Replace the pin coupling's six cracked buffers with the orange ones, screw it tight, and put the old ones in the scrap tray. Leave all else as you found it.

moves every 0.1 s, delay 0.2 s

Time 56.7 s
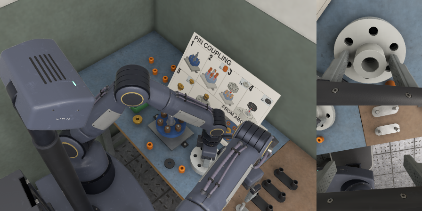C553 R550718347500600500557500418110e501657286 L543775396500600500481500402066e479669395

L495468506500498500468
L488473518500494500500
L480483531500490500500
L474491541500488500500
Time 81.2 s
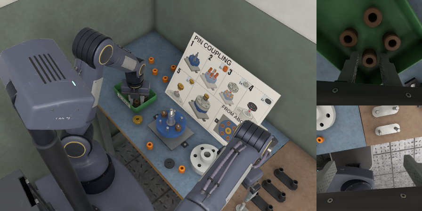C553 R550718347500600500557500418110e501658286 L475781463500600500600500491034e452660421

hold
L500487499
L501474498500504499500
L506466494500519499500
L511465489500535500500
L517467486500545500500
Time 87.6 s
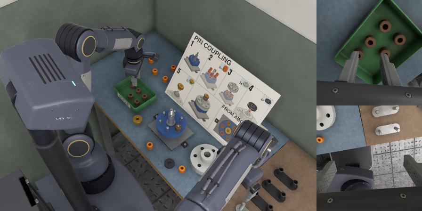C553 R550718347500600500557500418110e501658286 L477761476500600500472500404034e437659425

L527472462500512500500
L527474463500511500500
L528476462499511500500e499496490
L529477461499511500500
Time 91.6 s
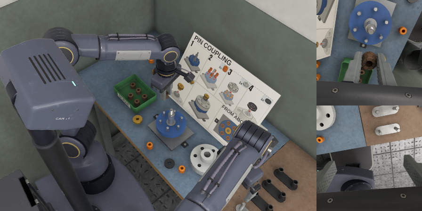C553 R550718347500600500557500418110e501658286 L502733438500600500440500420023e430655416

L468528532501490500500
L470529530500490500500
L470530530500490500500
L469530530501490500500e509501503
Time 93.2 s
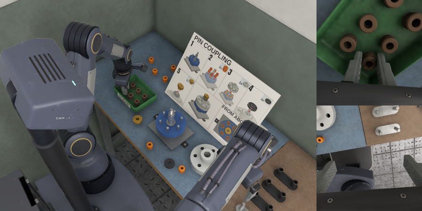C553 R550718347500600500557500418110e501658286 L462781480500600500482500402023e443663433

L499499500
hold
hold
hold
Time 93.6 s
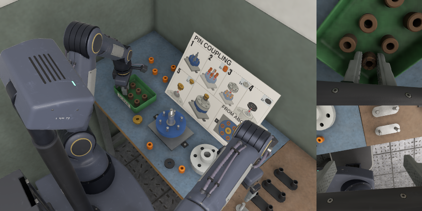C553 R550718347500600500557500418110e501658286 L462781480500600500482500402023e443663433

L500499499500500500511
hold
hold
hold
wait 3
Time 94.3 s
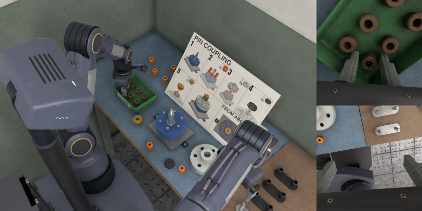C553 R550718347500600500557500418110e501658286 L462781480500600500482500402034e443663433

hold
L499488499
L501476500500501500500
L511470504500505499500
L522473509499510498500
L533482514499514497500
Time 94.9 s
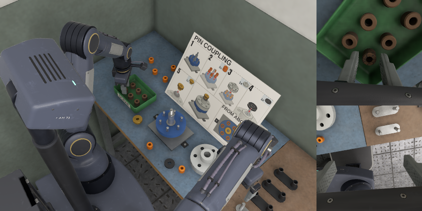C553 R550718347500600500557500418110e501658286 L462776480500600500482500402034e440661430

L539494516499517496500
L542501517498518496500
L542504518498518496500
L542506518498518496500
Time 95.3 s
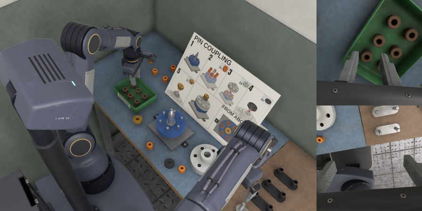C553 R550718347500600500557500418110e501658286 L478769487505600498460500409034e446664434

L541506517498517496500e527522520
L539506515498515496500
L533504513499512497500
L523503510499508498500
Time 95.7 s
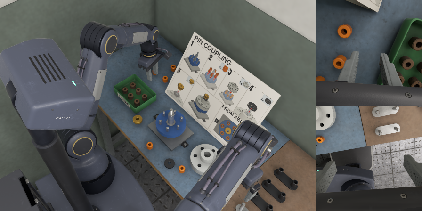C553 R550718347500600500557500418110e501658286 L494771494508599493440499420034e454671441

L515501506
L507500503
hold
hold
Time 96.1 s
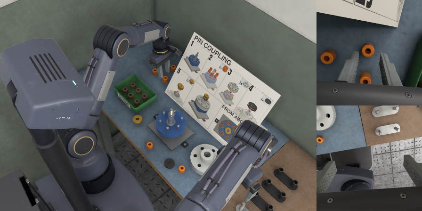C553 R550718347500600500557500418110e501658286 L505773498510599490430499429034e461679446

L499506497
L499513495
L499516496
L499515498
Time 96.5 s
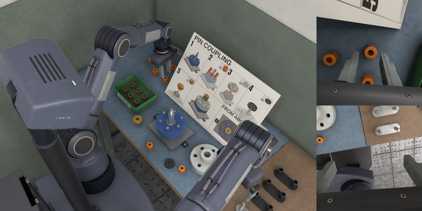C553 R550718347500600500557500418110e501658286 L506774498510599490430500428034e461679447

L499513499
L499510500
hold
hold
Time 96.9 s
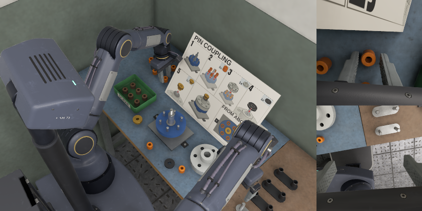C553 R550718347500600500557500418110e501658286 L505781497510599490430500428034e462681448

L500499499501500500476
hold
hold
hold
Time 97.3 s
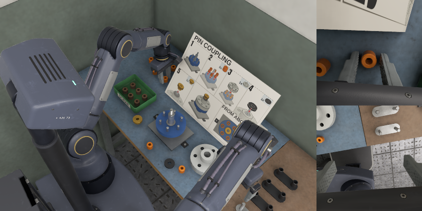C553 R550718347500600500557500418110e501658286 L506782497510599491430500428034e463681448

hold
hold
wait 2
L499489499
L499476498
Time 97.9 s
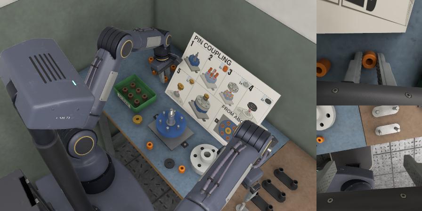C553 R550718347500600500557500418110e501658286 L506782497510599491430500428022e463681448

L499462496500501500500
L499455492500502500500
L499453484500502500500e488479480
L499456475499502500500e487478477
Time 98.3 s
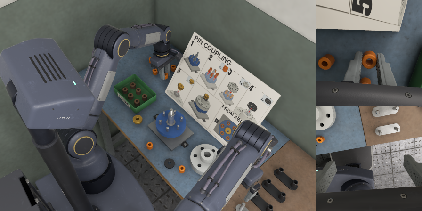C553 R550718347500600500557500418110e501658286 L505771496510599491430500429022e458675444

L498465465499502500500
L498475457500503500500
L498486452
L498495450499502500500
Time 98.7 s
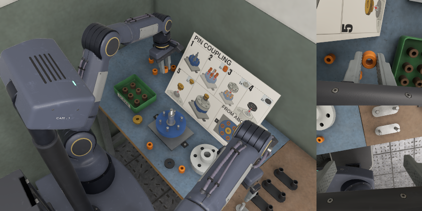C553 R550718347500600500557500418110e501658286 L505754484510599490428500431022e450665433

L498502449499502500500
L498505449500502500500
L498506448500503500500
L497506451
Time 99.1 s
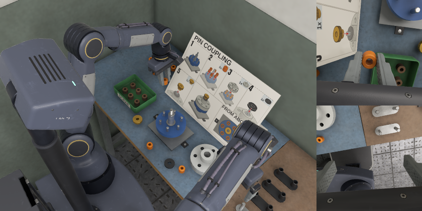C553 R550718347500600500557500418110e501658286 L504752466510599490426500433022e444660427

L498507457499502500500
L498508465
L499509478
L499509488500500500500
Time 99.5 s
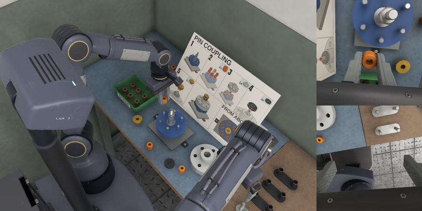C553 R550718347500600500557500418110e501658286 L503755445510599490423501436022e437657422

L499505495
hold
hold
hold
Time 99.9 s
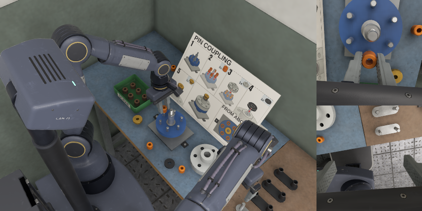C553 R550718347500600500557500418110e501658286 L503759439509599489423500436022e437657421

L499500500
L499501500
L499503501
L500504500
L500504500
